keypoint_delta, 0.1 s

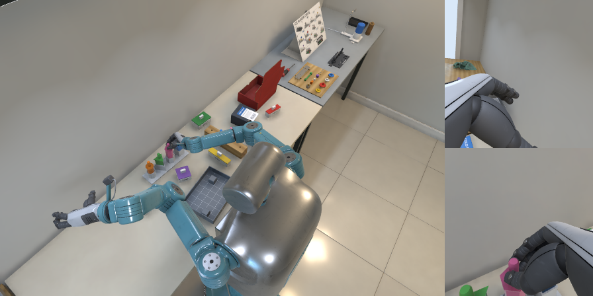R -243 1240 965, -66 75 -5, -8 -1 100, 8, tips 16 35 124, 22 57 125, 4 57 125. L -424 837 416, -58 53 62, 73 0 68, 96, tips 15 12 123, 21 -106 124, 4 -106 125. Base. Camera 1381, 3 79 61, 100 -3 0

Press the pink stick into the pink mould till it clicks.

R501516503500500501500500486t500513496i498492497m500496498 L500500500 B500500500
